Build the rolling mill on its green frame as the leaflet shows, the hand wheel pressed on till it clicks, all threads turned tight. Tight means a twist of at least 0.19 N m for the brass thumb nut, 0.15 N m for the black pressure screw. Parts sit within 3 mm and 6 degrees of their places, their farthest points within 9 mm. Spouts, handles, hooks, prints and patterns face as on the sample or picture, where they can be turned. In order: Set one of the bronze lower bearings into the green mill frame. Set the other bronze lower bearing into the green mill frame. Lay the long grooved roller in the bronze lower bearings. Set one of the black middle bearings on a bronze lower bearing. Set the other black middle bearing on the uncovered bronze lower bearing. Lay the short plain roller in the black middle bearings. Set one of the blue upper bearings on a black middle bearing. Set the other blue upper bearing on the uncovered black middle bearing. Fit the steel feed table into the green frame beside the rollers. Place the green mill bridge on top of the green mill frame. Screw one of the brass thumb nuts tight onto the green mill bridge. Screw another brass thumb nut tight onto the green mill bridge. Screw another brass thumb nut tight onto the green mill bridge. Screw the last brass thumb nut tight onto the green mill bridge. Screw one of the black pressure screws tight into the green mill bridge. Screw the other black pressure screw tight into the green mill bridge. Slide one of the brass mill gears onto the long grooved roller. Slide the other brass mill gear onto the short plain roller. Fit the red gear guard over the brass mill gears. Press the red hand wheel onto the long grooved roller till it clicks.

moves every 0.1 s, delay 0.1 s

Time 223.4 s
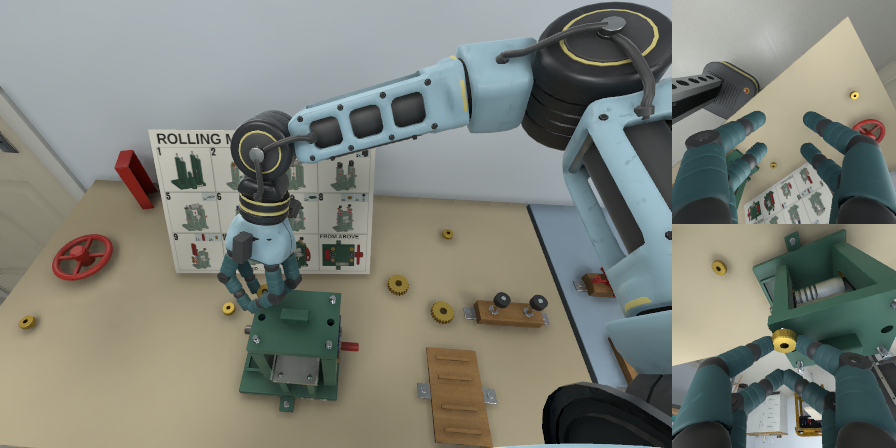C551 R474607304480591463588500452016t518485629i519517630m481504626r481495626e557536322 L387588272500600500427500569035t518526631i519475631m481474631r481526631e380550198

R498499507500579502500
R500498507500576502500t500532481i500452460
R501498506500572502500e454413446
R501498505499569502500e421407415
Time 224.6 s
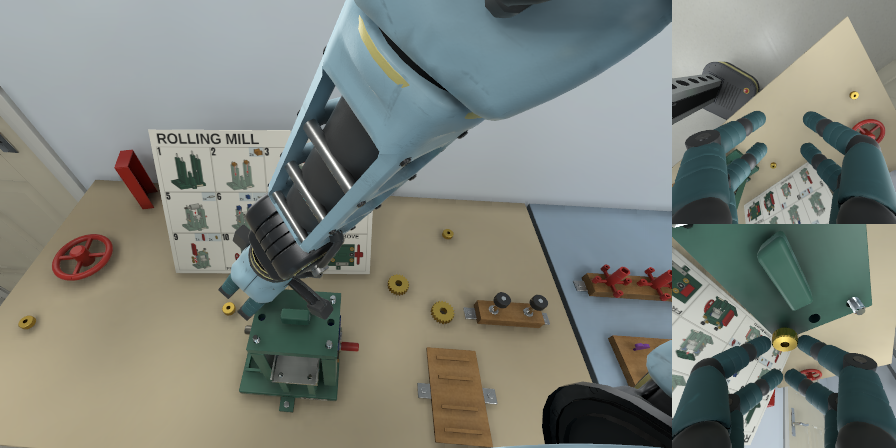C551 R473607310464590525443500418025t518480629i519521630m481509627r481490627e527493274 L387588272500600499427500569035t518526631i519475631m481474631r481526631e380550198

hold
R500498497500491500500t500501500i500500501m500505501r500495501
R499496495500472500500t500498501m500509502r500491502e549510564
R499495494500453500500t500497501m500510503r500491503e588537607
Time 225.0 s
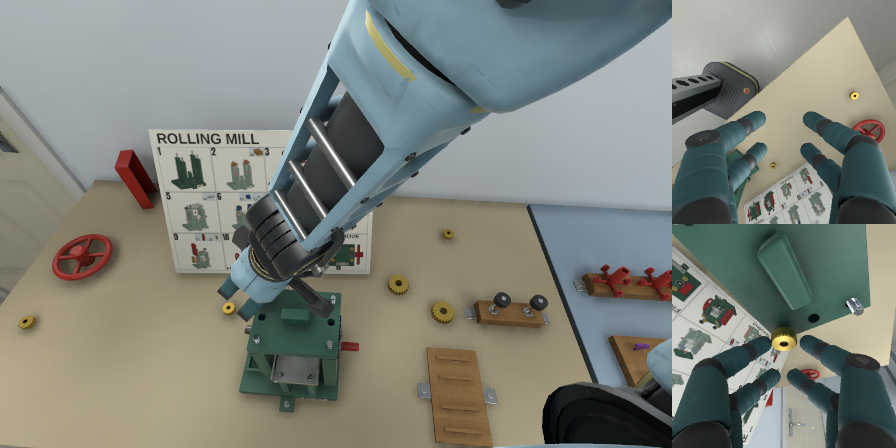C551 R473607310463590523447500415026t518480629i519523631m481512627r481487628e528492275 L387588272500600500427500569035t518526631i519475631m481474631r481526631e380550198

R500494495500439500500t500498501r500493502e612578625
R504494498500432500500e603604606
R507495500500427500500e571604571
R508497498500424500500i500501500m500502501r500498501
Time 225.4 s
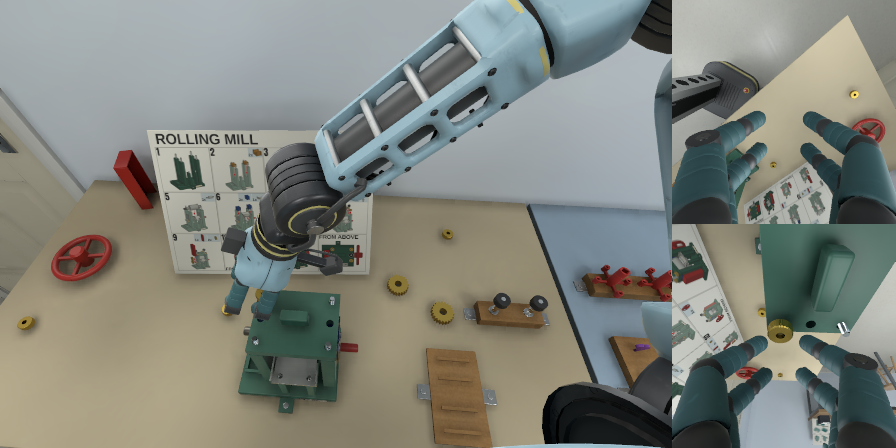C551 R470605306457590496509500400029t518477631i519523631m481520630r481480630e555509308 L387588271500600500427500569035t518526631i519475631m481474631r481526631e380550197

R507498494499421501500m500502501r500498501
R507499493499420501500m500503501r500498501
R507499494498420501500t500499501
R508499496498420501500r500499500
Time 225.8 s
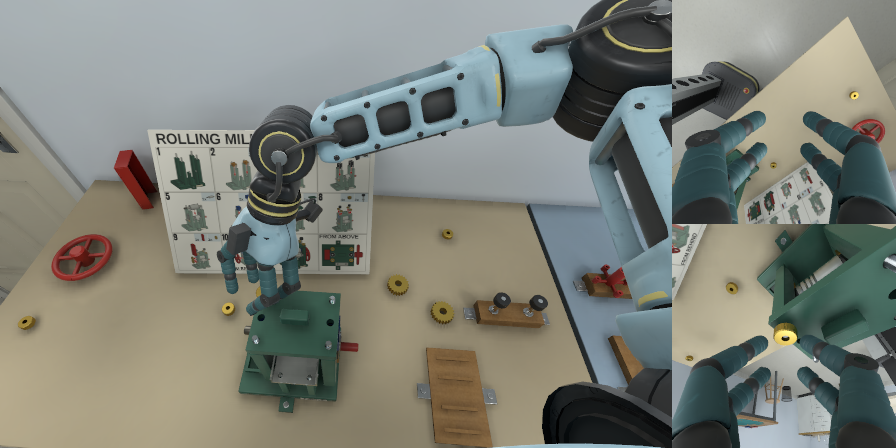C551 R473604305475591466581500441030t518477631i519523631m481522631r481478631e562533320 L387588271500600500427500569035t518526631i519475631m481474631r481526631e380550197

R508499497498420501500r500499500
R509499498499420501500e447507495
R508499499500420500500e446499490
R508499501500420500500e451497488
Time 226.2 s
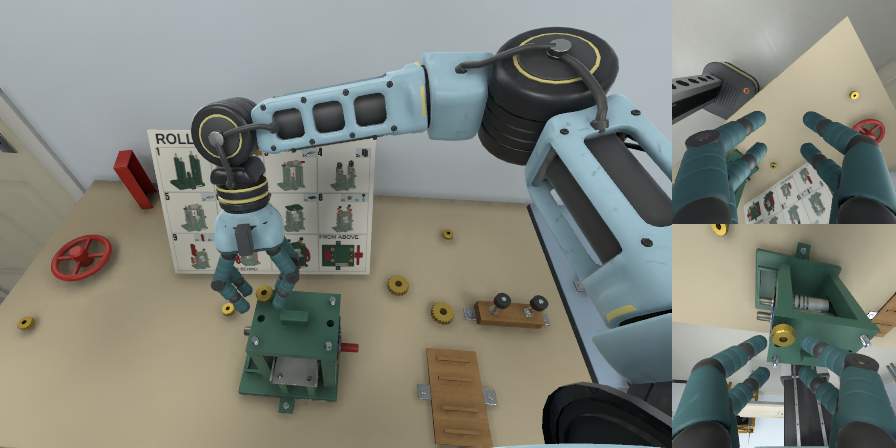C551 R476604304510590458597500524031t518476632i519523631m481523631r481477631e548541321 L387588271500600499427500569035t518526631i519475631m481474631r481526631e380550197

R507499503500421500500e456497487
R506499504500421499500e465496487
R505499505501421499500e472493488
R503499506501421500500e480490490
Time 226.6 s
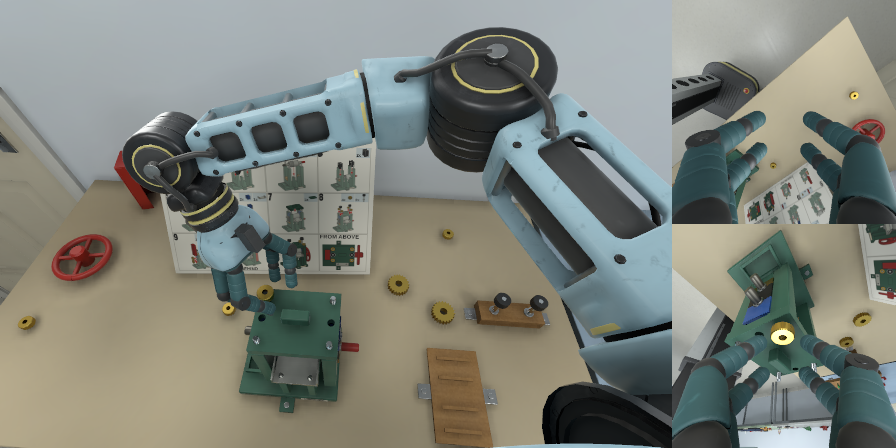C551 R479604306539590480545500589031t518476632i519524631m481523631r481477631e534540317 L387588271500600500427500569035t518526631i519475631m481474631r481526631e380550197

R502499506500421500500e490487493
R500499506500421499500e496486495
R499500505500421499500e504485498
R497500505501421499500
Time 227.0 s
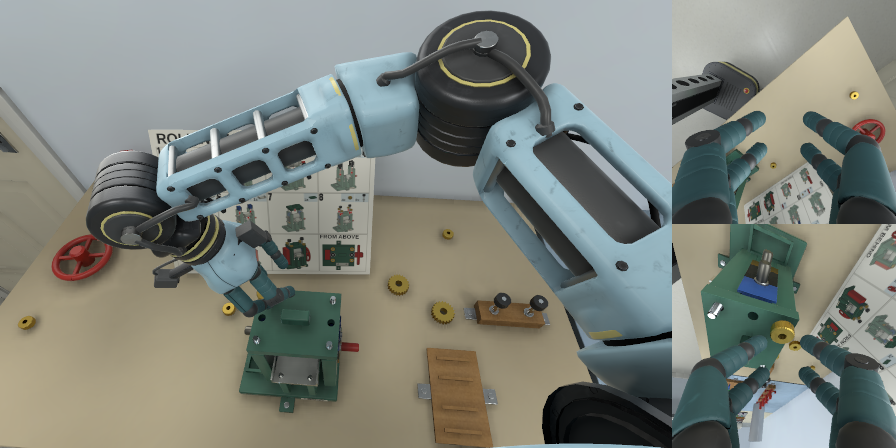C551 R479604309540590517461500592031t518476632i519524631m481523631r481477631e530536315 L387588271500600500427500569035t518526631i519475631m481474631r481526631e380550197

R496502504500421500500
R495504503500421500500
R495506501500421500500
R495506499501423500500t500506499i500495499m500496500r500504500
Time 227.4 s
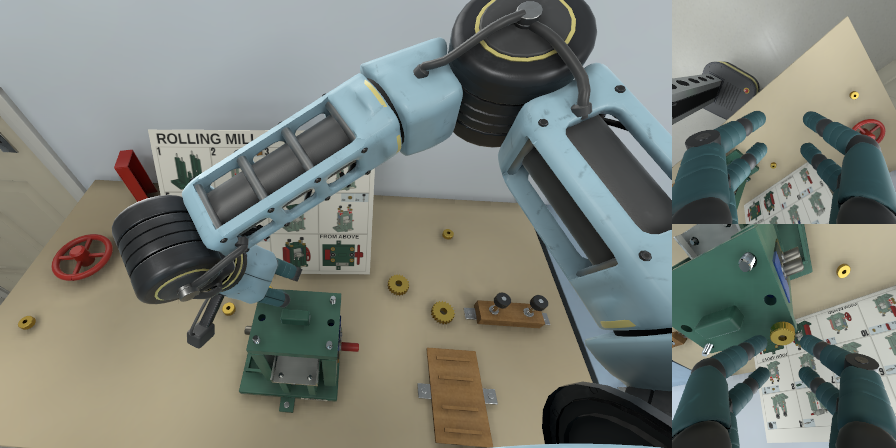C551 R477605311512590542404500529031t518476632i519524631m481523631r481477631e536532316 L387588271500600500427500569035t518526631i519475631m481474631r481526631e380550197

R497505498501443500500i500489499m500489500r500511500
R498502497501466500500t500506500i500492500
R500501498t500505500i500501500m500495500r500505500
Rt501500500i500498499
